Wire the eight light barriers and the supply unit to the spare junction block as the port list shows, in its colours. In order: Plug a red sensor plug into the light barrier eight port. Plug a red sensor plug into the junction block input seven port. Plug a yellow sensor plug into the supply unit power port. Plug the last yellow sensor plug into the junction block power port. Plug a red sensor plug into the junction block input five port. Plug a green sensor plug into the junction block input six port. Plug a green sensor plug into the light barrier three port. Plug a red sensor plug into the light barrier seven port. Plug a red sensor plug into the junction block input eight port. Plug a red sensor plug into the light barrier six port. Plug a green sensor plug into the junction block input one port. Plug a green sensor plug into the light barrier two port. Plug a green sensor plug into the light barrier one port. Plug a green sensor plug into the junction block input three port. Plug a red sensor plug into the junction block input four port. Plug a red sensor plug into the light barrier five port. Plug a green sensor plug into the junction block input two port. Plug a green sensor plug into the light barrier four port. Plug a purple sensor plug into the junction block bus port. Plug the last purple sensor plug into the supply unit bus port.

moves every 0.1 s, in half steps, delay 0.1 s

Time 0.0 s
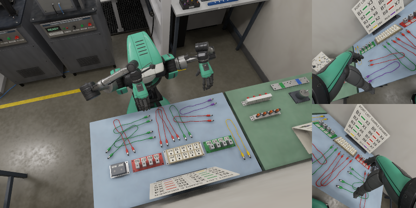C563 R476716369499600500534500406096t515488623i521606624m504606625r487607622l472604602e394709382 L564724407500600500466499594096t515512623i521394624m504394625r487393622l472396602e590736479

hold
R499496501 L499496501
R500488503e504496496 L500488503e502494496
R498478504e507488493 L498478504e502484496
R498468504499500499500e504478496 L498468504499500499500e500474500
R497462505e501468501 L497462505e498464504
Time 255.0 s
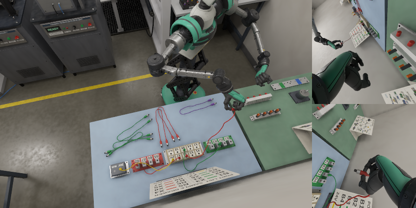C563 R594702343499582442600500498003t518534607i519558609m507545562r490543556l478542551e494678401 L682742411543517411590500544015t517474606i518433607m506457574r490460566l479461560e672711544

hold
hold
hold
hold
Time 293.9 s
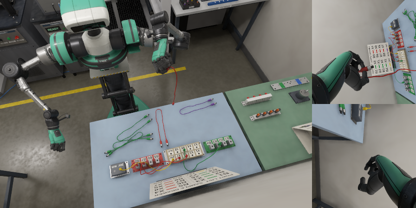C563 R339755307454568443578500437014t517527607i517567608m507543575r490540566l478539559e286690405 L508651371557570457561500580003t518467606i521443608m506455563r490457556l478458550e532679450

hold
hold
Lt500495497
hold
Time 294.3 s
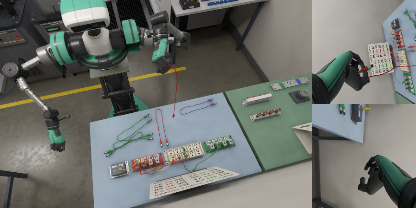C563 R339755307454568443578500437014t517527607i517567608m507543575r490540566l478539559e286690405 L509651371557570457561500580004t520467607i519442608m506455563r490457556l478458550e532679450

hold
hold
hold
hold
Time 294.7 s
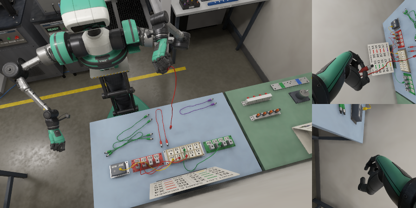C563 R339755307454568443578500437014t517527607i517567608m507543575r490540566l478539559e286690405 L508651371557570457561500580003t519467607i519442608m506455563r490457556l478458550e532679450

hold
hold
hold
hold
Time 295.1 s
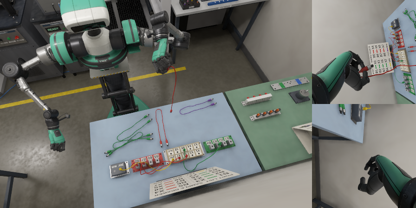C563 R339755307454568443578500437014t517527607i517567608m507543575r490540566l478539559e286690405 L508651371557570457561500580003t519467607i519442608m506455563r490457556l478458550e532679450

hold
hold
hold
hold
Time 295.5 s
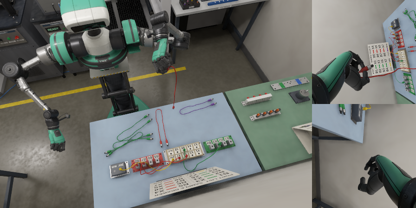C563 R339755307454568443578500437014t517527607i517567608m507543575r490540566l478539559e286690405 L508651371557570457561500580003t519467607i519442608m506455563r490457556l478458550e532679450

hold
hold
hold
hold
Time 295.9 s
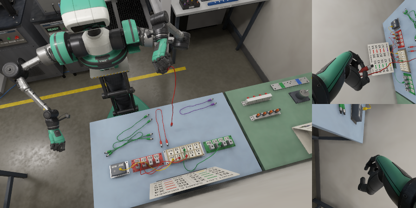C563 R339755307454568443578500437014t517527607i517567608m507543575r490540566l478539559e286690405 L508651371557570457561500580003t519467607i519442608m506455563r490457556l478458550e532679450

hold
hold
hold
hold
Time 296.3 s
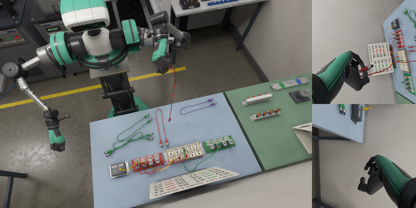C563 R339755307454568443578500437014t517527607i517567608m507543575r490540566l478539559e286690405 L508651371557570457561500580003t519467607i519442608m506455563r490457556l478458550e532679450

hold
hold
hold
hold
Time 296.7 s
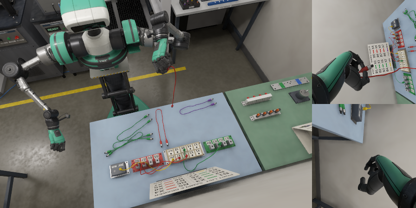C563 R339755307454568443578500437014t517527607i517567608m507543575r490540566l478539559e286690405 L508651371557570457561500580003t519467607i519442608m506455563r490457556l478458550e532679450

hold
hold
hold
hold
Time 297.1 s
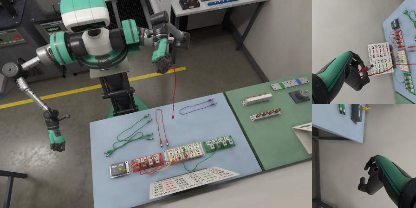C563 R339755307454568443578500437014t517527607i517567608m507543575r490540566l478539559e286690405 L508651371557570457561500580003t519467607i519442608m506455563r490457556l478458550e532679450

hold
hold
hold
hold
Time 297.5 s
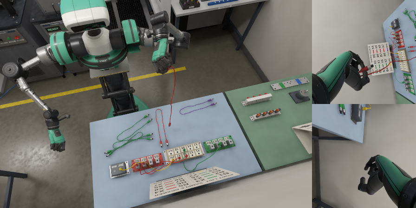C563 R339755307454568443578500437014t517527607i517567608m507543575r490540566l478539559e286690405 L508651371557570457561500580003t519467607i519442608m506455563r490457556l478458550e532679450

hold
hold
hold
hold
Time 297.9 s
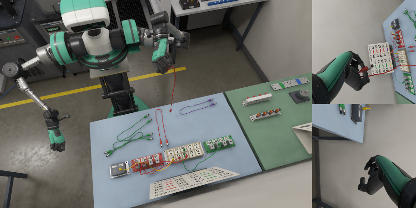C563 R339755307454568443578500437014t517527607i517567608m507543575r490540566l478539559e286690405 L508651371557570457561500580003t519467607i519442608m506455563r490457556l478458550e532679450

hold
hold
hold
hold
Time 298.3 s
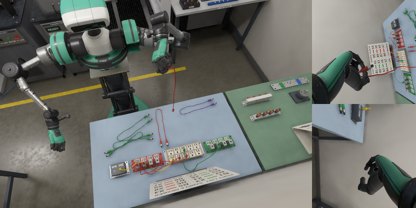C563 R339755307454568443578500437014t517527607i517567608m507543575r490540566l478539559e286690405 L508651371557570457561500580003t519467607i519442608m506455563r490457556l478458550e532679450

Lt499495497
hold
hold
hold
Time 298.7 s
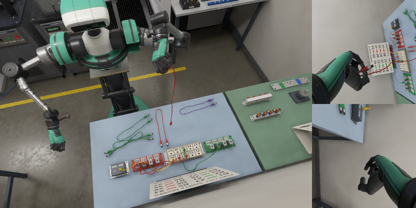C563 R339755307454568443578500437014t517527607i517567608m507543575r490540566l478539559e286690405 L508651371557570457561500580003t519467606i519442608m506455563r490457556l478458550e532679450

hold
hold
hold
hold
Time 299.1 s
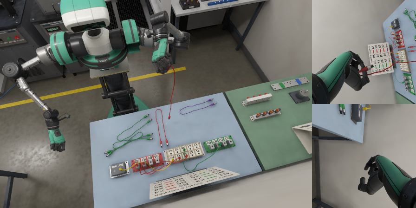C563 R339755307454568443578500437014t517527607i517567608m507543575r490540566l478539559e286690405 L508651371557570457561500580003t519467606i519442608m506455563r490457556l478458550e532679450

hold
hold
hold
hold
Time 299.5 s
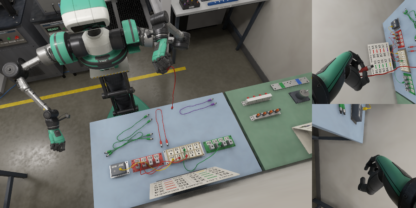C563 R339755307454568443578500437014t517527607i517567608m507543575r490540566l478539559e286690405 L508651371557570457561500580003t519467606i519442608m506455563r490457556l478458550e532679450

hold
hold
hold
hold
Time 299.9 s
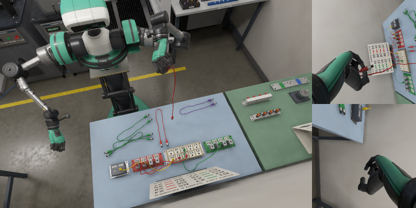C563 R339755307454568443578500437014t517527607i517567608m507543575r490540566l478539559e286690405 L508651371557570457561500580003t519467606i519442608m506455563r490457556l478458550e532679450

hold
hold
R513494499499496501500 L508502500
R530490500497492503500 L518508500499502499500
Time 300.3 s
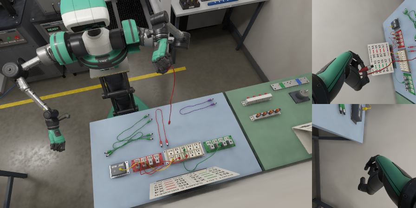C563 R339755307454568443578500437014t517527607i517567608m507543575r490540566l478539559e286690405 L509651371557570457561500580003t519467606i519442608m506455563r490457556l478458550e532680451

R559482500493484504500 L534518499
R584476500490476507500 L547528498497502497500
R608476500487468506500 L560534498
R620478500485466508500 L565540498497502497500e494466613
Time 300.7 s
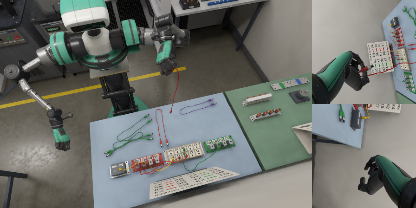C563 R353751306460563434586500448014t517527607i517567608m507543575r490540566l478539559e289694401 L516656370558568455562500579003t519467606i519442608m506455563r490457556l478458550e533679463

R629482500483464508500 L561548496497502494500e482438626
R630484499483464508500 L553560496497504494500t500494497i501508496e471432615
R629484497483464505500 L535574488496504496500t500492496i501509495e471446582
R629488497484464503500 L523592477495504497500t500491495i502510494
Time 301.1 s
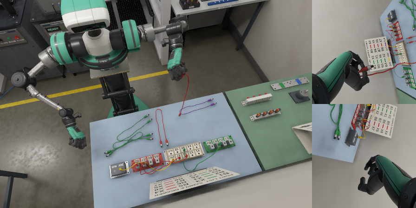C563 R380747306476553418596500472014t517527607i517567608m507543575r490540566l478539559e298704392 L528667369559566453563499578003t518467606i519442608m506455563r490457556l478458550e528668485

R629490497483462502500 L509602459495504497500t500490494i502511493
R631490496482462500500 L503604444496504496500t501489494i503512493
R630492499482464500500e566524457 L498602429496504496500t501488494i503513493
R629490497482464500500 L496598420496504496500
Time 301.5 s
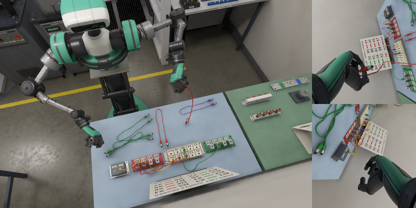C563 R408745305498542409600500498014t517527607i517567608m507543575r490540566l478539559e311710383 L530687360560563450564500576003t518466606i524443608m506455563r490457556l478458550e530670481

R628492499482462498500 L495594416495504494500
R628494499483462496500 L495592413495504494500
R628494499485462495500 L493592415495504494500
R626492497485464495500 L493594417495504494500
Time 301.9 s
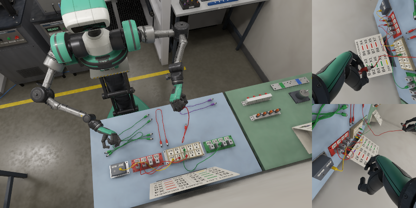C563 R436742305523530407597500524014t517527607i517567608m507543575r490540566l478539559e327713375 L530706343560559446567500575003t517466606i518443608m506455563r490457556l478458550e532687465

R616494498485468495500 L492596419495504494500
R601494499486472494500 L490598423495504494500
R571496498490478495500 L488602430493504495500
R543498500495486497500 L489606437493504495500
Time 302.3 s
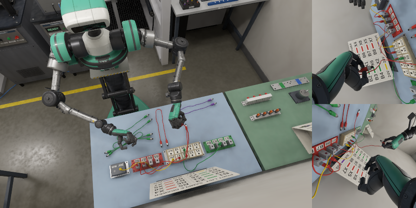C563 R460741304544519412590500544014t517527607i517567608m507543575r490540566l478539559e344714371 L529726326561555443569500573003t517466606i518443608m506455563r490457556l478458550e528702452

R518500500499492499500 L490610444496504496500
L492614449496504496500
L496616453495504494500
L500616457495504494500
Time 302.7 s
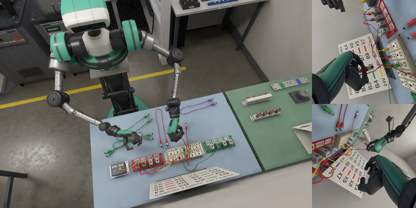C563 R464740304548517414587500549014t517527607i517567608m507543575r490540566l478539559e346714371 L528749315561552440570500571003t517466606i519443608m506455563r490457556l478458550e521714442

L502606463495504494500
L502590469
L501564477497502497500
L499540484t503488493i502512493
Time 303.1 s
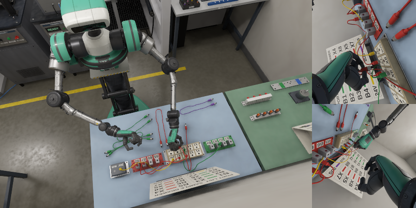C563 R464741304548517414587500549014t517527607i517567608m507543575r490540566l478539559e346714371 L529770308561548437572500570003t517466606i519443608m506455563r490457556l478458550e513720433

L499518493
Lt502492496i500509495
L499498499t502495497i496506496
hold
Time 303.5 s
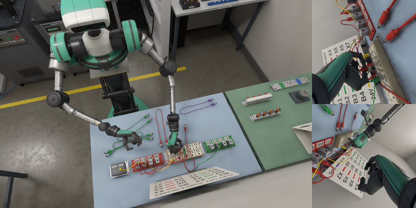C563 R464740304548517414587500549014t517527607i517567608m507543575r490540566l478539559e346714371 L529773306561547437572500569003t517466606i521443608m506455563r490457556l478458550e512720431

Li500506497
hold
hold
hold
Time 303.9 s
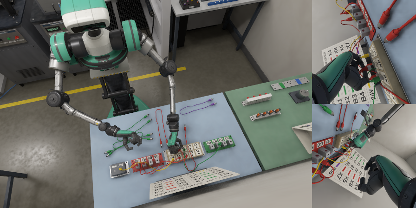C563 R464741304548517414587500549014t517527607i517567608m507543575r490540566l478539559e346714371 L529773306561547437572500569003t519467606i519442608m506455563r490457556l478458550e512720431

L497508500501500499500
L496518498503500497500
L496520498502500496500
L499512499502500496500
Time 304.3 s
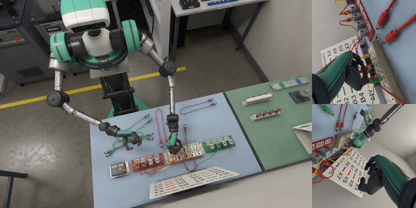C563 R464741304548517414587500549014t517527607i517567608m507543575r490540566l478539559e346714371 L529776306562547437572498569003t519467606i519442608m506455563r490457556l478458550e511721430

L499510501
L500506500501500499500
L499508501
L499506501
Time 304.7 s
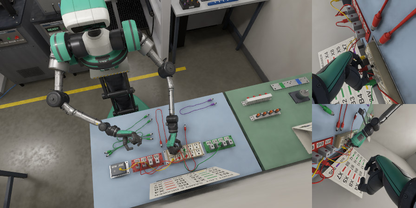C563 R464741304548517414587500549014t517527607i517567608m507543575r490540566l478539559e346714371 L528778306563547438572496569003t519467606i519442608m506455563r490457556l478458550e510722430

L498510504
L498514504
Lt501493497i501508496
L501510501t501492496i501509495
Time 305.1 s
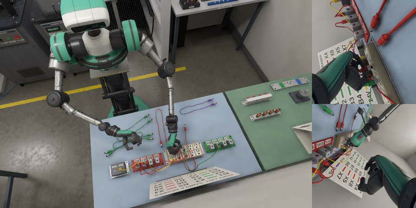C563 R464740304548517414587500549014t517527607i517567608m507543575r490540566l478539559e346714371 L528779306562547437572497569003t518466606i519442608m506455563r490457556l478458550e509723430

Lt502491495i502510494
Lt502489495i502511494
Lt502488494i502513493
hold
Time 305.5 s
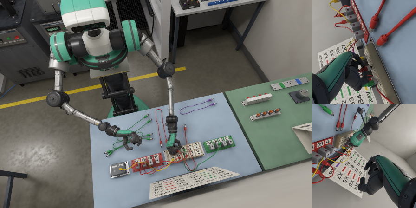C563 R464740304548517414587500549014t517527607i517567608m507543575r490540566l478539559e346714371 L528779306562547437572496569003t518466606i519442608m506455563r490457556l478458550e509723430

Li501513492
Li497514490
hold
hold
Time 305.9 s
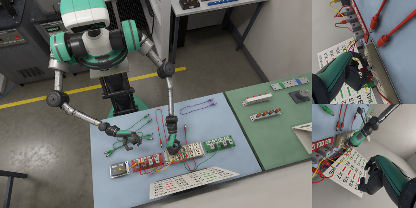C563 R464741304548517414587500549014t517527607i517567608m507543575r490540566l478539559e346714371 L528779306562547438572497569002t516466606i520442609m506455563r490457556l478458550e509723430

Lt505489494i503513492
hold
hold
hold
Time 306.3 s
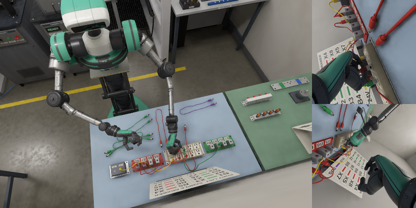C563 R464740304548517414587500549014t517527607i517567608m507543575r490540566l478539559e346714371 L528779306563547438572496569003t518466606i518442608m506455563r490457556l478458550e509723430

hold
L500498500499500501500t504486493i504515490
L499496499497500503500t504481489i504519486
L499496499496500504500i505520486
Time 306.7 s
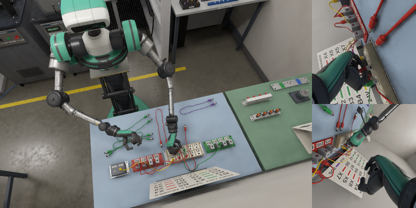C563 R464741304548517414587500549014t517527607i517567608m507543575r490540566l478539559e346714371 L528779306562547437572497569003t518466606i518442608m506455563r490457556l478458550e509723430

L499498499i505520487
L499502501t504479488i505521485
L499510501499500501500
L499516501
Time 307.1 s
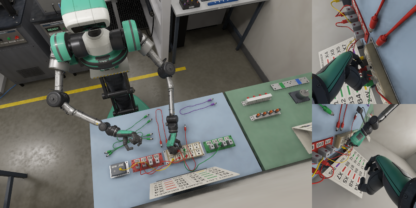C563 R464740304548517414587500549014t517527607i517567608m507543575r490540566l478539559e346714371 L528779306562547436572499569002t518466606i518443608m506455563r490457556l478458550e509723430

L497522503
L500528503
L500534503
hold
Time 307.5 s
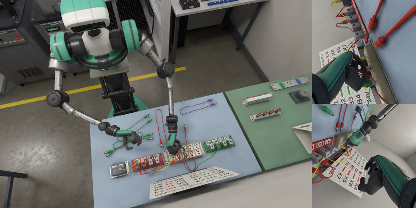C563 R464740305548517414587500549014t517527607i517567608m507543575r490540566l478539559e346714371 L528780306561546436572501569002t516466606i518442608m506455563r490457556l478458550e508724429

L501522501t504479487
L501512501
L501502501
L500496500
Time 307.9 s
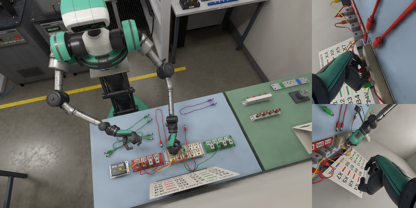C563 R464740305548517414587500549014t517527607i517567608m507543575r490540566l478539559e346714371 L528781306561547436572500569002t515466606i518442609m506455563r490457556l478458550e508723429

L501492499
L500490500
Lt503483490i504518488
L499492499
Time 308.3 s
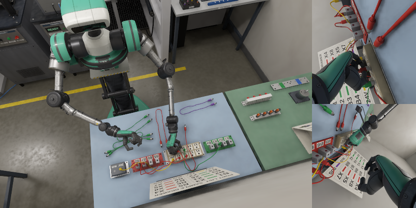C563 R464741304548517414587500549014t517527607i517567608m507543575r490540566l478539559e346714371 L528781306561547437572500569002t517466606i518443609m506455563r490457556l478458550e509723430

Lt503481488i504520486
Lt503479486i505521484
hold
Lt502483490i503517489
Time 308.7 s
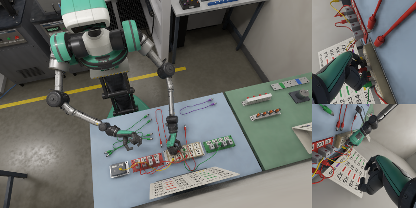C563 R464741304548517414587500549014t517527607i517567608m507543575r490540566l478539559e346714371 L528781306561547436572500569002t517466606i519443609m506455563r490457556l478458550e509723430

L499496501t500494497i501506497
Lt500501500i501500500
Lt500502500i500499500
Lt500502500i500498500
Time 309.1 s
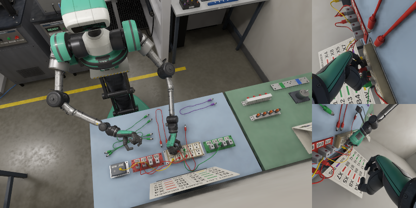C563 R464741304548517414587500549014t517527607i517567608m507543575r490540566l478539559e346714371 L528780306561547436572500569004t518467607i519442609m506455563r490457556l478458550e509723430

Lt500502499i500498499
L499500501t499505501i499493499m500501502r500501501l500501501
L499490501t499509501i498491499m500501506r500501502l501503503
L500476503501500501500t500505500i499494499m500502507r500502506l500501504
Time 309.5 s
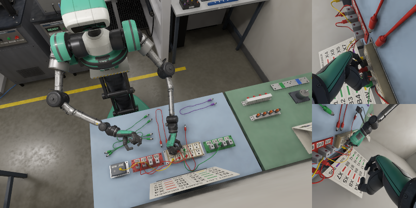C563 R464741304548517414587500549014t517527607i517567608m507543575r490540566l478539559e346714371 L528780306561547436572500569011t517471607i518437608m506456564r490457556l478459551e509723430

L495456507504500504500t500501499m500501507r500501504l500501503
L488438513507500507500t500498499m500500506r500501507l500501506
L473426530512500511500r500501505l501501504
L458424546516500515500r500501504l501500504
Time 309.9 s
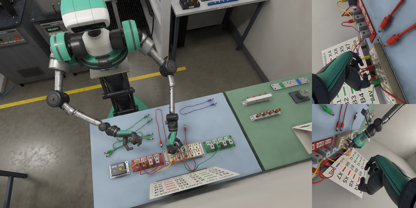C563 R464741304548517414587500549014t517527607i517567608m507543575r490540566l478539559e346714371 L526770308560551438572500569015t517474606i518433607m506457573r490459563l478461557e516718435

L444436558519500518500i499500500
L440452562519500518500
L450470552515500514500
L467484535509498510500
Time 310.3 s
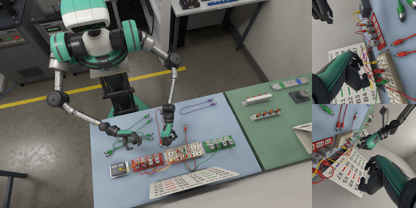C563 R464740304548517414587500549014t517527607i517567608m507543575r490540566l478539559e346714371 L514758320553565445572500569014t517474606i517433607m506457574r490460566l479461559e523712444

L483496517505498506500
L494500505503500503500
hold
hold
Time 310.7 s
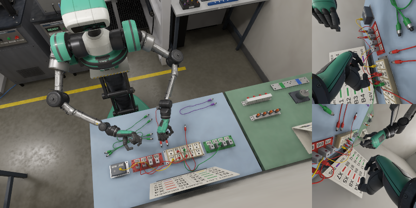C563 R464741304548517414587500549014t517527607i517567608m507543575r490540566l478539559e346714371 L511757323551568447572500569014t517474606i517433607m506457574r490460566l479461559e523712446

hold
B501504502
B504511506
B507520510
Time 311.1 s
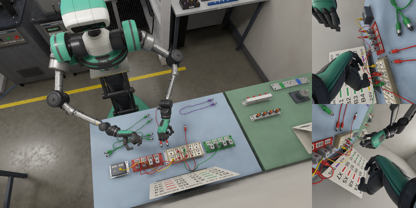C563 R466740305549517414587500549014t517527607i517567608m507543575r490540566l478539559e349714370 L513757324551568448571500570014t517474606i517433607m506457574r490460566l479461559e525712446

B509528514
B512536518
B514542522
B516549526
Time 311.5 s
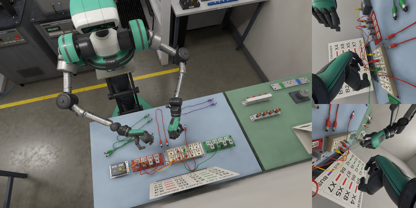C563 R489740307553517417584500554014t517527607i517567608m507543575r490540566l478539559e368714366 L535757329554568450568500573014t517474606i517433607m506457574r490460566l479461559e540712451

B517555529
B519560531
B520564533
B522568535
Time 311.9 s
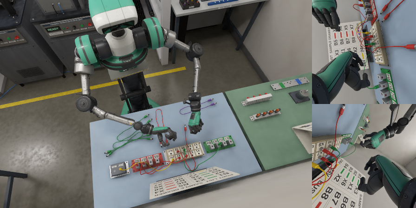C563 R526740314560517422579500561014t517527607i517567608m507543575r490540566l478539559e401714362 L571757339558568455561500579014t517474606i517433607m506457574r490460566l479461559e565712462

B522570536
B522571536
B522571536
B522570536
